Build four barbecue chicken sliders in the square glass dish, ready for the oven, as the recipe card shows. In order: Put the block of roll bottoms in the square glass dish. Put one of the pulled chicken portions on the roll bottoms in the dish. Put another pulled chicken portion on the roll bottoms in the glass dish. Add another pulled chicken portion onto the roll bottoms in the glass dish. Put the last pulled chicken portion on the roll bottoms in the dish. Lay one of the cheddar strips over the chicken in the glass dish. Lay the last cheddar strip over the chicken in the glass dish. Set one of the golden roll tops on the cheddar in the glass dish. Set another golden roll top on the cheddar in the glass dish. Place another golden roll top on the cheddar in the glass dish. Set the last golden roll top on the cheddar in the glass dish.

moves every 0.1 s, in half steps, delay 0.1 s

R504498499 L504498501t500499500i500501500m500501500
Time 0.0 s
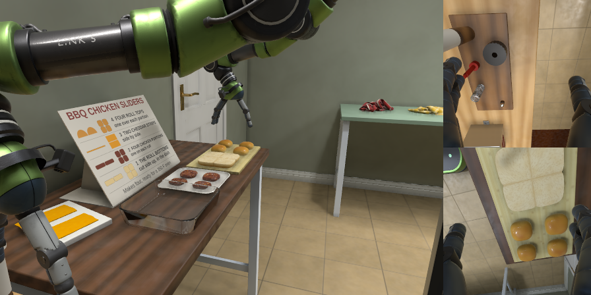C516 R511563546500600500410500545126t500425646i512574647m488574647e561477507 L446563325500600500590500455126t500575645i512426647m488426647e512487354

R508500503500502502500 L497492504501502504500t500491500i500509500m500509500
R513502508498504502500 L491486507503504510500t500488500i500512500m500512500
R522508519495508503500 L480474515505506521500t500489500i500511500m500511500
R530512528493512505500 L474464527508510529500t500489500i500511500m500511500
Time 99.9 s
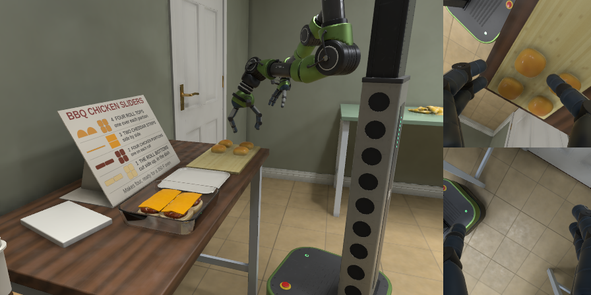C516 R583570718467593485471506596126t500425646i512574647m488574647e617476671 L526572564513599506401514490074t500546646i512455647m488455647e587504494

L490504517498544514500
L490506517498544514500
L490506517500540514500
L490506515500536512500
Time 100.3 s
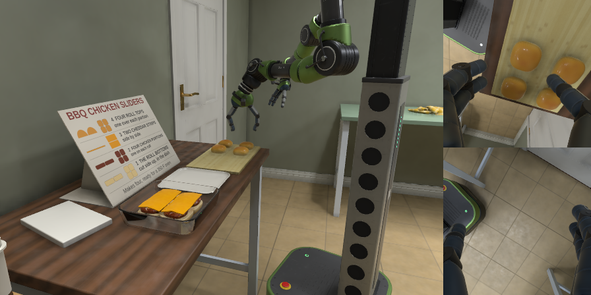C516 R583570718467593485471506596126t500425646i512574647m488574647e617476671 L524573567506600501401506515074t500546646i512455647m488455647e586504494

L492504511501528510500
L495504507501522506500
hold
hold
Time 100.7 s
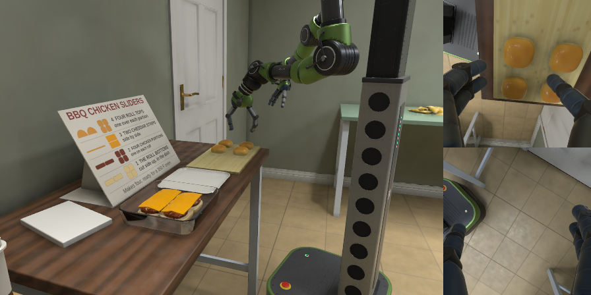C516 R583570718467593485471506596126t500425646i512574647m488574647e617476671 L522574570500600500405501532074t500546646i512455647m488455647e586504493

hold
hold
L499516496
L499538496
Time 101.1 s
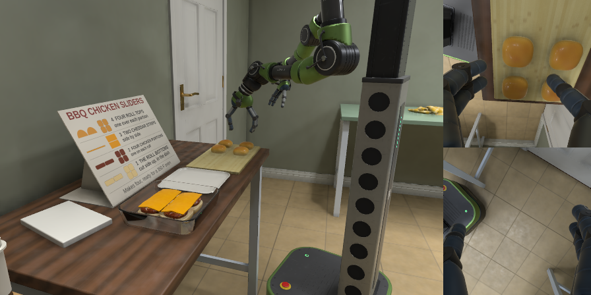C516 R583570718467593485471506596126t500425646i512574647m488574647e617476671 L522574570500600500406500535074t500546646i512455647m488455647e587504493

L499568494500502500500
L499588492
L499596492
L499590494t500496500i500504500m500504500
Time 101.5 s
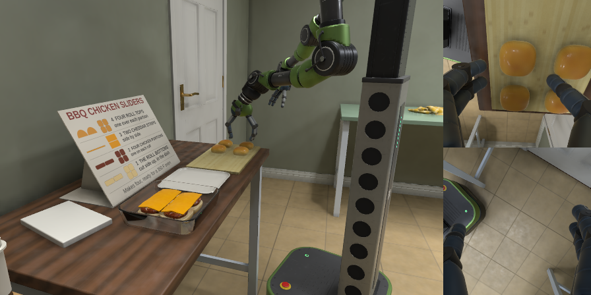C516 R583570718467593485471506596126t500425646i512574647m488574647e617476671 L521585569500600500406500535074t500546646i512455647m488455647e586505495

L499574496t500490500i500505500m500510500
L501556496t500494500i500505500m500510500
L500532498t500495500i500505500m500505500
Lt500497500i500505500m500503500
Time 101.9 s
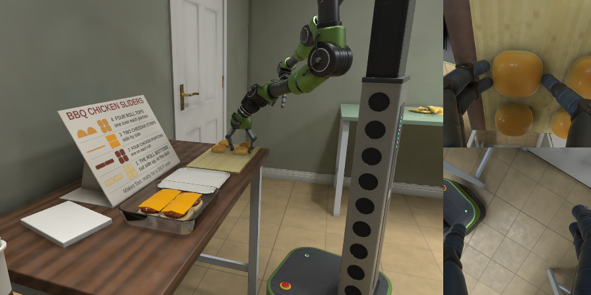C516 R583570718467593485471506596126t500425646i512574647m488574647e617476671 L521597569500600500407500535061t500539646i512460647m488463647e584506498

Lt500499500i500501500m500501500
L501502496t500496500i500502500m500504500
Li500502500
hold
Lt500497499i500503499m500504499
Li500503500
L502490498i500502500
L502472498t500499500
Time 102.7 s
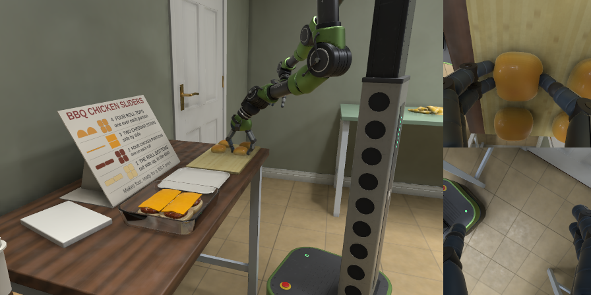C516 R583570718467593485471506596126t500425646i512574647m488574647e617476671 L521598569500600500406500535052t500534645i512464646m488467646e583506499

L501446496m500501500
L499418494500498500500
L487400480500492502500
L471392460500484500500
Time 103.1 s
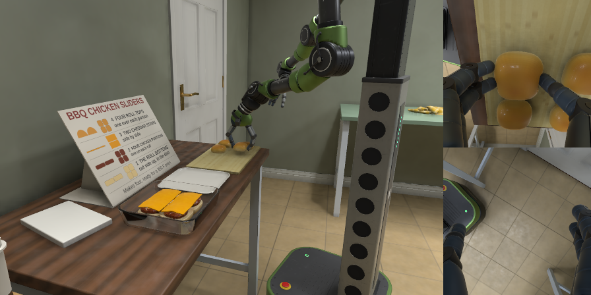C516 R583570718467593485471506596126t500425646i512574647m488574647e617476671 L521591569500600500406500535051t500534645i512465646m488468646e585505496

L451404435500476500500
L433426412500466500500t500500501
L422450396498460500500
L417468385498456500500
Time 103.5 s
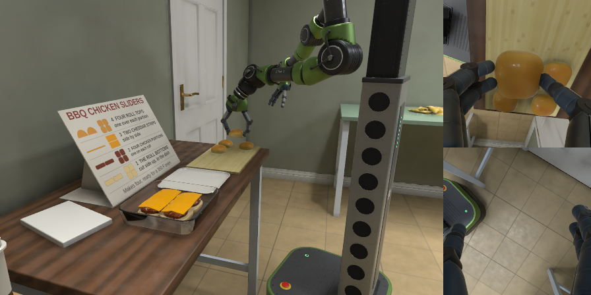C516 R583570718467593484471506596126t500425646i512574647m488574647e617476671 L515575561500600501403500524052t500535645i512465646m488468646e591504494

L418478380498456500500t500499499
L421482374498456502500
L425486370498456502500
L430488367498454502500t500499500
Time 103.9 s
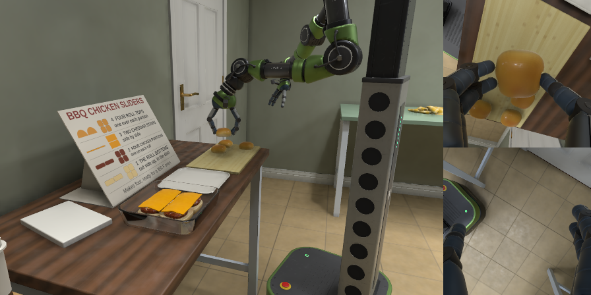C516 R583570718467593485471506596126t500425646i512574647m488574647e617476671 L502571542501600500400501500052t500535645i512465646m488468646e594504501

L436490366498454502500
L440492362498454502500
L445494361500454500500
L449496358498454500500
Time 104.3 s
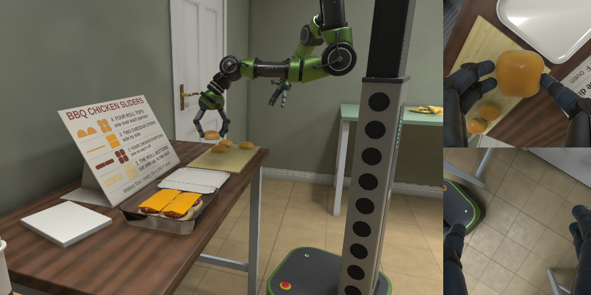C516 R583570718467593485471506596126t500425646i512574647m488574647e617476671 L491569522500600500403500475052t500535645i512465646m488468646e592505509

L451498356498456500500
L455500356498456502500
L460502355498456502500
L464502354498456500500
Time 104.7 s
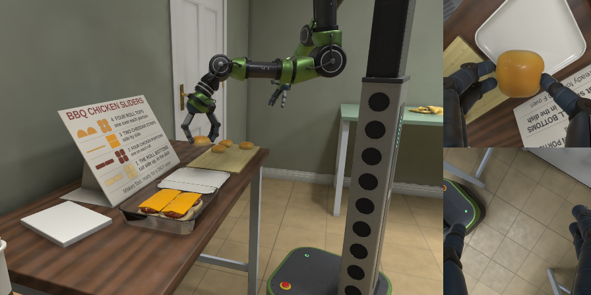C516 R583570718467593485471506596126t500425646i512574647m488574647e617476671 L483568499500600501412501452052t500535645i512465646m488468646e584507513

L468504354498456500500
L472504353498456500500
L474506353498456500500
L478508352498456500500
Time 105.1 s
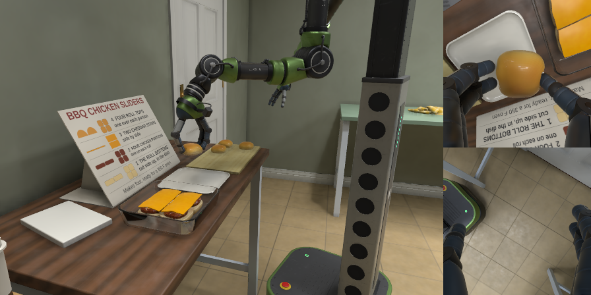C516 R583570718467593485471506596126t500425646i512574647m488574647e617476671 L478569476500600501426501432052t500535645i512465646m488468646e573507512

L480510352498458500500
L484510350498458500500
L488510355498460502500
L491510363498462502500
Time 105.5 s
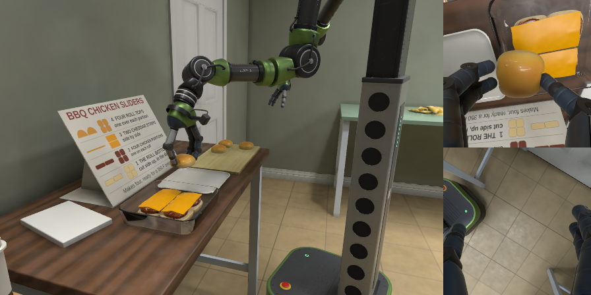C516 R583570718467593485471506596126t500425646i512574647m488574647e617476671 L474570453500600501444501417052t500535645i512465646m488468646e561506506

L494510384498468500500
L496506411498476500500
L498504441498484500500
L500502468
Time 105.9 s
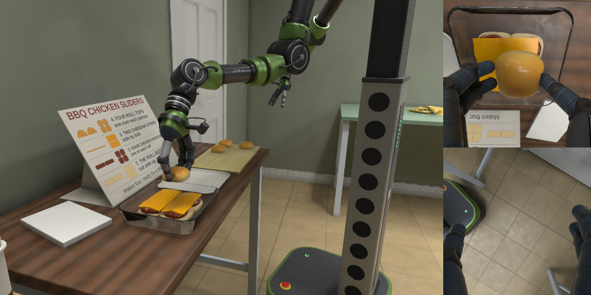C516 R583570718467593485471506596126t500425646i512574647m488574647e617476671 L473572433500600501461500408051t500535645i512465646m488468646e551503497

hold
hold
hold
hold
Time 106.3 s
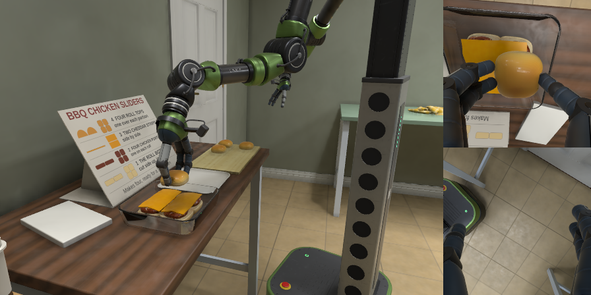C516 R583570718467593485471506596126t500425646i512574647m488574647e617476671 L473572429500600500464500407051t500535645i512465646m488468646e549502495

hold
hold
L502498500
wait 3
L502516500
L502534500
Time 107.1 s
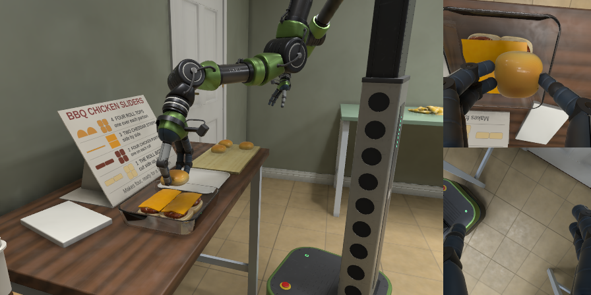C516 R583570718467593485471506596126t500425646i512574647m488574647e617476671 L473572429500600500464500407051t500535645i512465646m488468646e549502495

L500558500
L498572498
L498574498
L500568498
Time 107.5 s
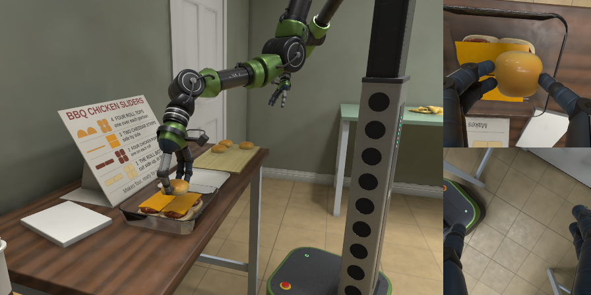C516 R583570718467593485471506596126t500425646i512574647m488574647e617476671 L473580430500600500465500407051t500535645i512465646m488468646e547502494

L502554500
L502540500
L504524501t500501500i500499500m500498500
Lt500505500i500496500m500495500
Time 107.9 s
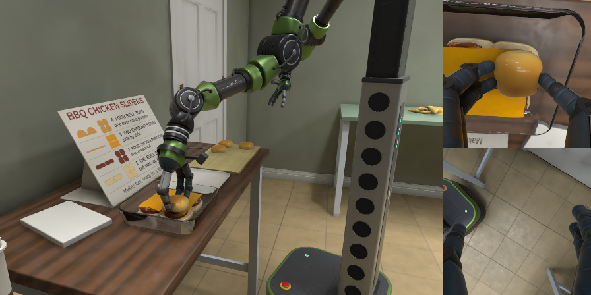C516 R583570718467593485471505596126t500425646i512574647m488574647e617476671 L472590429500600500464500407051t500535645i512465646m488468646e544500492

Lt500507500i500495500m500492500
Lt500506500
Li500497500
Lt500501500
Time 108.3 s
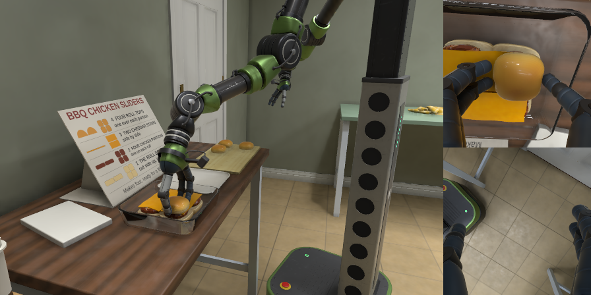C516 R583570718467593485471506596126t500425646i512574647m488574647e617476671 L473591430500600500464500407063t500541645i512461646m488461646e543500491

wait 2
L500482498502498500500
L500462498
L500436498
L501418504
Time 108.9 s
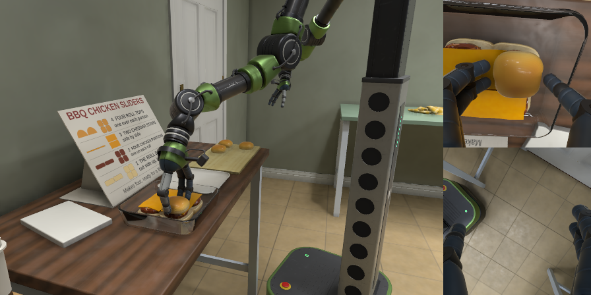C516 R583570718467593485471506596126t500425646i512574647m488574647e617476671 L472589429500600500465500406065t500542645i512459646m488460646e544500492

L506404527
L510400556t500504500i500496500m500496500
L518420591m500495500
L522444618
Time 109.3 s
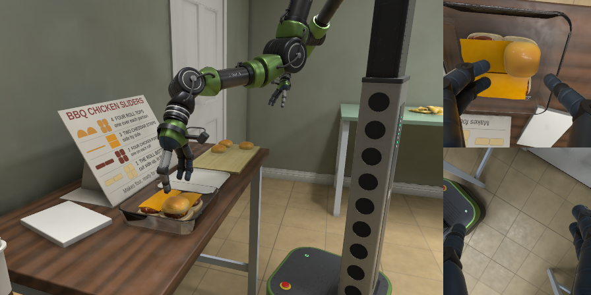C516 R583570718467593485471505596126t500425646i512574647m488574647e617476671 L473575433499600500465500406067t500543645i512459646m488459646e550503496

L526468635i500498500
L525480641t500501500
L525488643
L527492643
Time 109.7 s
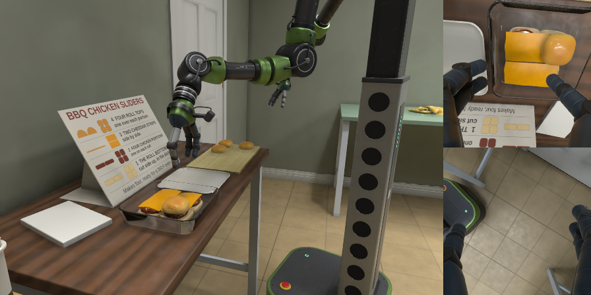C516 R583570718467593485471506596126t500425646i512574647m488574647e617476671 L476567453499600500465500406073t500546645i512455646m488455646e560506506

L527494643502502498500
L527496643
L525498643
L525500643
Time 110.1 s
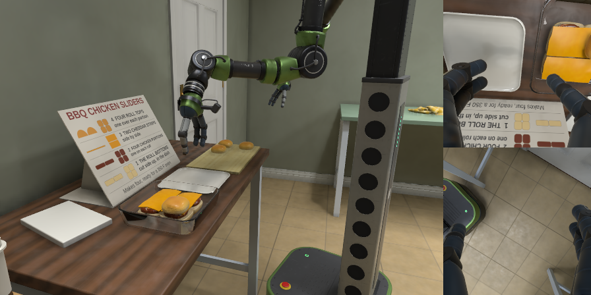C516 R583570718467593485471506596126t500425646i512574647m488574647e617476671 L480566476500600500465500406074t500546645i512455646m488455646e570507512

L525500643
L527502643
L525504643
L525508643
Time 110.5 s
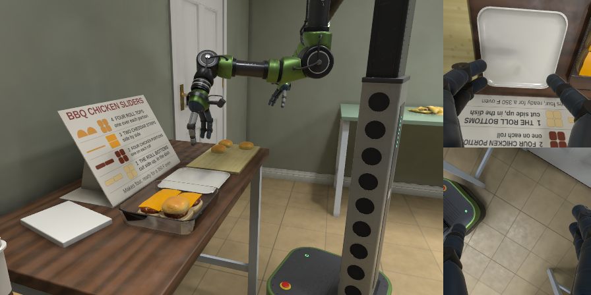C516 R583570718467593485471506596126t500425646i512574647m488574647e617476671 L484566499500600500465500407074t500546645i512455646m488455646e576507512

L525508643
L524510645
L524510645
L525512643
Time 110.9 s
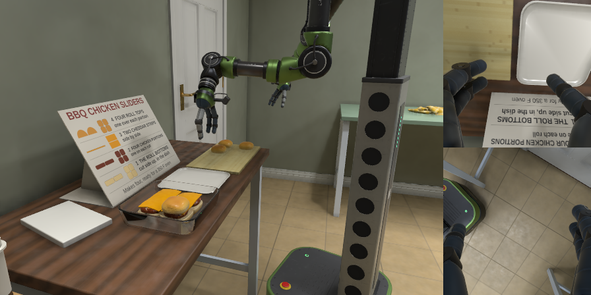C516 R583570718467593485471506596126t500425646i512574647m488574647e617476671 L488567523500600500465500407074t500546645i512455646m488455646e576507512

L525514643
L525514643
L525516643
L525518643
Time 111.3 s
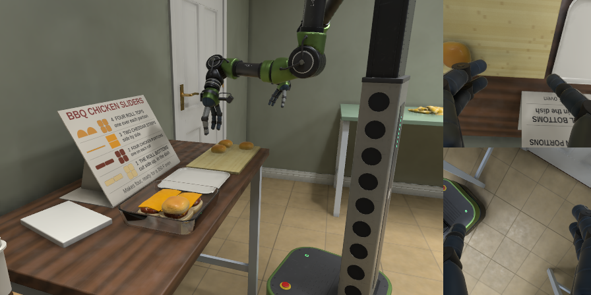C516 R583570718467593485471506596126t500425646i512574647m488574647e617476671 L491569546500600500465500407074t500546645i512455646m488455646e570507515

L521518636
L521516624502502500500
L516512599
L514510573
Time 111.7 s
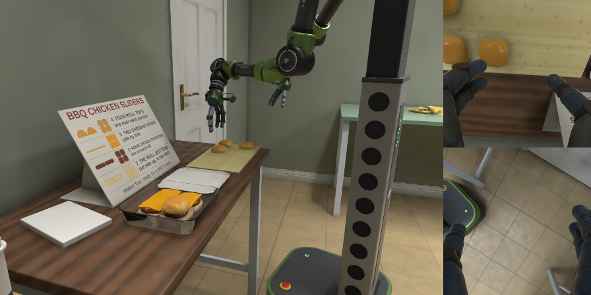C516 R583570718467593485471506596126t500425646i512574647m488574647e617476671 L495572568500600500464500407074t500546645i512455646m488455646e562506524

L509506540
R501496494 L504502517
hold
hold
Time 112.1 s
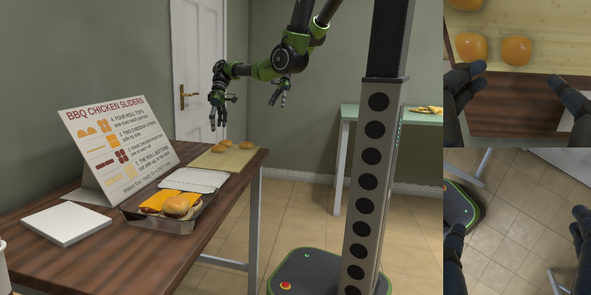C516 R583570718467593485471506596126t500425646i512574647m488574647e617476671 L497573578499600500464500407074t500546645i512455646m488455646e559505529

hold
hold
hold
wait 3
L503518494
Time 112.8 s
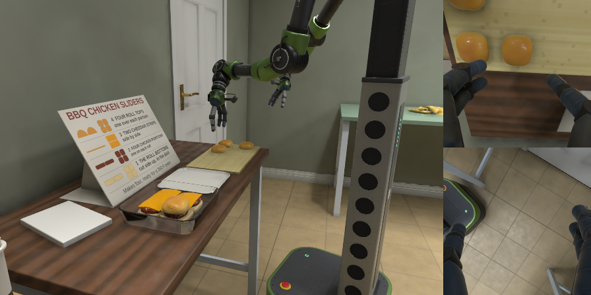C516 R583570718467593485471506596126t500425646i512574647m488574647e617476671 L496573578500600500464500407074t500546645i512455646m488455646e559505529

L505538495500498500500
L507570493500496498500
L507590495
L505598495500496500500
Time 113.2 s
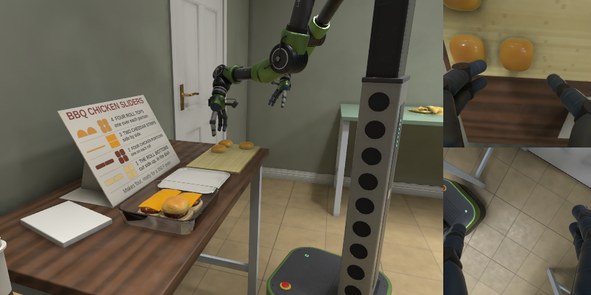C516 R583570718467593485471506596126t500425646i512574647m488574647e617476671 L497580577500600500465500406074t500546645i512455646m488455646e559505529

L505592497500498500500t500496500i500504500m500505500
L503576496t500490500i500505500m500506500
L502556498t500495500i500505500
L503532496t500495500i500505500m500505500
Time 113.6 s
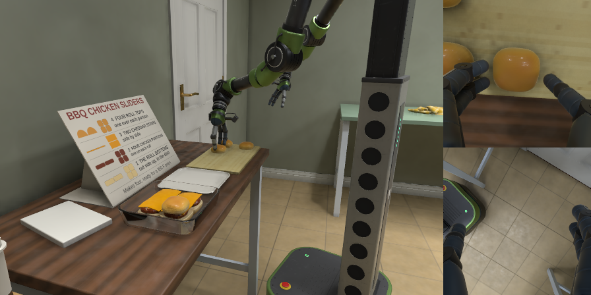C516 R583570718467593485471506596126t500425646i512574647m488574647e617476671 L498595577501600500466500406064t500540646i512459646m488459646e555503533

Lt500497500i500505500m500505500
L501504496t500499500i500501500m500500501
Lt500496499i500503500m500503500
hold
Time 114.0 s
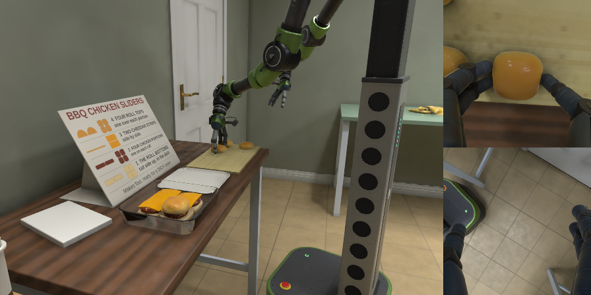C516 R583570718467593485471506596126t500425646i512574647m488574647e617476671 L498598577500600500466500406059t500538646i512462646m488462647e554502535

L500500498
Lt500497500i500503500m500503500
hold
L502490498t500497500i500503500m500503500
L502472498
L500446498500500502500
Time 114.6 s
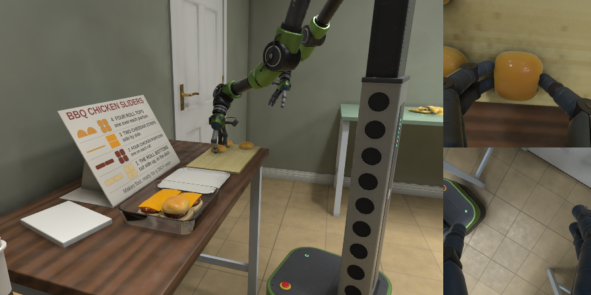C516 R583570718467593485471506596126t500425646i512574647m488574647e617476671 L498598577500600500466500406052t500534645i512465647m488465646e554502535

L499420496
L495402479t500499500
L488394454
L480402423i500501500m500501500
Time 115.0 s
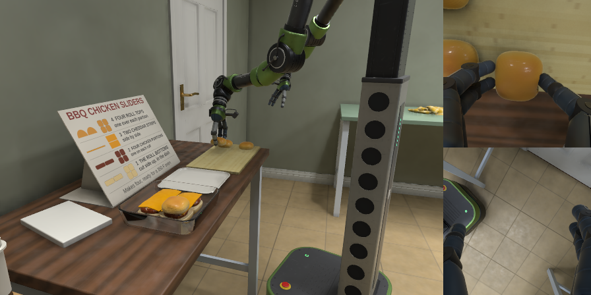C516 R583570718467593484471506596126t500425646i512574647m488574647e617476671 L497587577500600500466500406051t500533645i512465647m488466646e558504531

L470424397
L465448376
L460466365
L461476361
